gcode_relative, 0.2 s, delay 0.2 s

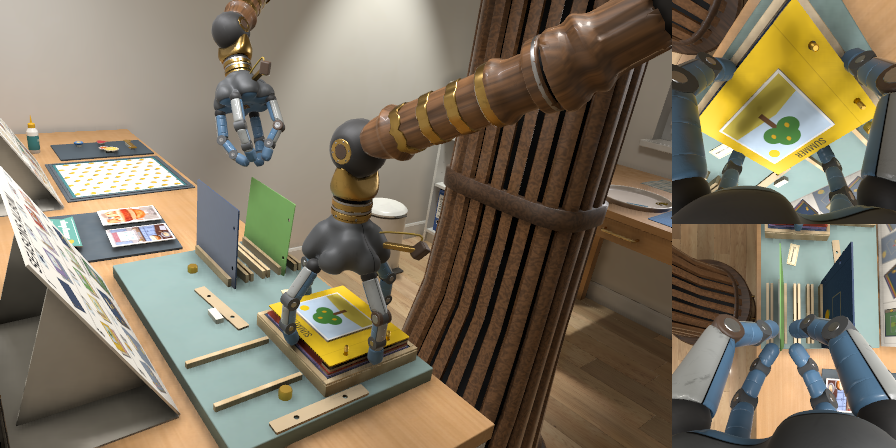R 463 -265 227, 7 57 -82, 72 -59 -35, 25, tips 0 -22 179, 22 0 179, 0 23 179, -22 0 179. L 518 129 69, 1 0 -100, 2 100 0, 173, tips 0 95 179, 82 0 179, 0 -97 179, -83 -1 179. Base. Camera 979 675 531, -58 -72 -38, -80 59 10

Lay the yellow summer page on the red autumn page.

T1 G91 G1 X0.0 Y0.0 Z0.0 A0.0 B0.0 C0.0 S25.4
T2 G91 G1 X0.3 Y0.4 Z0.6 A0.0 B0.0 C0.0 S177.7
T2 M100 (thumb) 0.0 1.2 -0.1
T2 M100 (index) 1.1 -0.1 0.0
T2 M100 (middle) -0.8 -2.9 -0.4
T2 M100 (ring) -2.1 0.0 -0.2
